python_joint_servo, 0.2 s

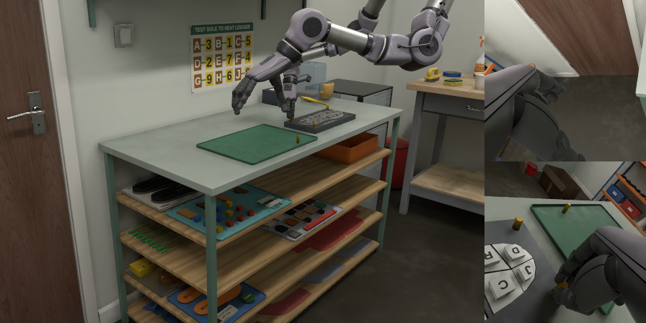R joints 8 27 61 68 -77 -98, 377 -389 902, -2 4 -100, 27 96 3, 5, tips 15 35 124, 21 55 126, 5 55 125, -12 42 59, -28 39 54. L joints 22 22 85 23 -70 -2, 593 425 1133, 0 0 -100, -100 0 0, 96, tips 15 12 123, 26 -105 124, 5 -106 125, -16 -106 122, -40 -102 103. Torso joints 727. Base. Camera 698 1483 1389, -5 -94 -35, -100 5 1
right.servo_j([0.145, 0.468, 1.069, 1.187, -1.338, -1.714])
right.gripper.move(0.005)
right.move_thumb(0.015, 0.035, 0.124)
right.move_index(0.021, 0.055, 0.126)
right.move_middle(0.005, 0.055, 0.125)
right.move_ring(-0.012, 0.042, 0.059)
right.move_little(-0.028, 0.039, 0.054)
left.servo_j([0.383, 0.392, 1.478, 0.403, -1.223, -0.038])
left.gripper.move(0.096)
left.move_thumb(0.015, 0.012, 0.123)
left.move_index(0.026, -0.105, 0.124)
left.move_middle(0.005, -0.106, 0.125)
left.move_ring(-0.016, -0.106, 0.122)
left.move_little(-0.040, -0.102, 0.103)
torso.move(0.727)
base.move(0.000, 0.000, 0.000)

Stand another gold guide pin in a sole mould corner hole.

right.servo_j([0.145, 0.468, 1.071, 1.186, -1.338, -1.712])
right.gripper.move(0.000)
right.move_thumb(0.016, 0.042, 0.122)
right.move_index(0.021, 0.050, 0.124)
right.move_middle(0.005, 0.054, 0.125)
right.move_little(-0.027, 0.039, 0.054)
